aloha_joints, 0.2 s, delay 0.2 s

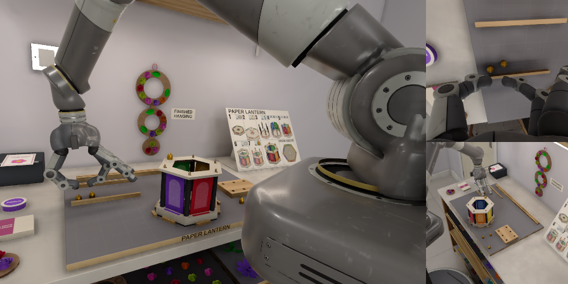R joints -24 52 -21 82 -2 62 102, 674 94 60, -6 -10 -99, -45 -89 11, 18, tips 0 -22 158, 30 125 157, 0 19 160, -30 124 157. Torso joints 767. Base. Camera 38 386 351, 58 -78 -21, -78 -61 10
[-0.425, 0.912, -0.361, 1.428, -0.042, 1.084, 1.775, 0.12, 0.000, -0.022, 0.158, 0.030, 0.125, 0.157, 0.000, 0.019, 0.160, -0.030, 0.124, 0.157, 0.767, 0.000, 0.000, 0.000]

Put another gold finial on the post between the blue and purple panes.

[-0.432, 0.950, -0.372, 1.381, -0.019, 1.102, 1.843, 0.12, 0.000, -0.022, 0.158, 0.030, 0.124, 0.156, 0.000, 0.019, 0.160, -0.030, 0.124, 0.157, 0.767, 0.000, 0.000, 0.000]
